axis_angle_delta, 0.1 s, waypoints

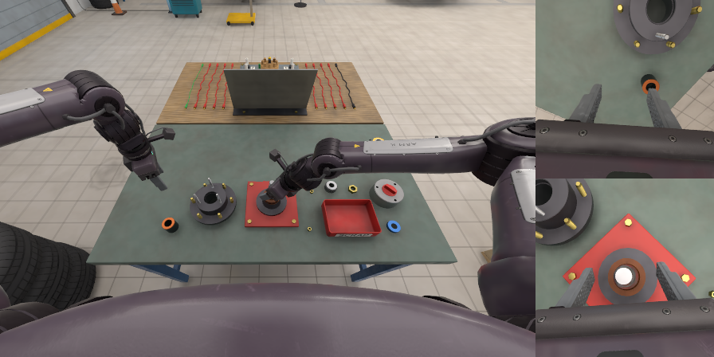R 481 -13 116, 33 40 -85, 77 -64 0, 82. L 470 336 192, 0 0 -100, -89 -45 0, 60. Base. Head 0 55. Camera 128 1 684, 57 0 -82, 0 -100 0

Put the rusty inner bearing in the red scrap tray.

right position: 0.0 0.0 -2.8; rotation: 0.58 -0.81 0.04 0.5
left position: 0.0 0.0 0.0
base: 0.0 0.0 0.0
head: 0.1 0.0
